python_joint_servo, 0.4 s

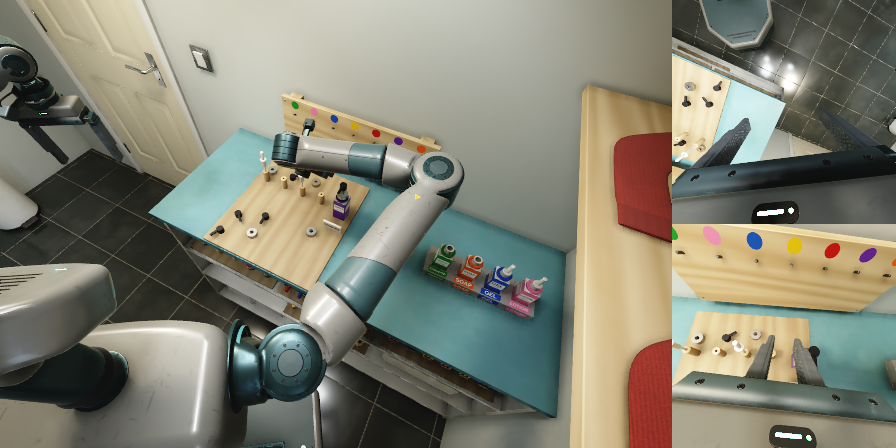R joints 107 49 -104 119 -118 95 106, 649 -344 204, 49 -39 -78, -61 -79 1, 34. L joints 117 42 -102 87 -70 98 -136, 640 289 307, 0 0 -100, 0 100 0, 128. Torso joints 704. Base. Camera -26 -279 894, 56 -9 -82, -11 -99 4
right.servo_j([1.871, 0.858, -1.823, 2.083, -2.063, 1.659, 1.858])
right.gripper.move(0.034)
left.servo_j([2.049, 0.726, -1.777, 1.514, -1.226, 1.707, -2.365])
left.gripper.move(0.128)
torso.move(0.704)
base.move(0.000, 0.000, 0.000)

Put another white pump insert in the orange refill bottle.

right.servo_j([1.813, 0.634, -1.803, 1.867, -2.042, 1.633, 1.886])
left.servo_j([2.050, 0.727, -1.776, 1.517, -1.225, 1.706, -2.363])
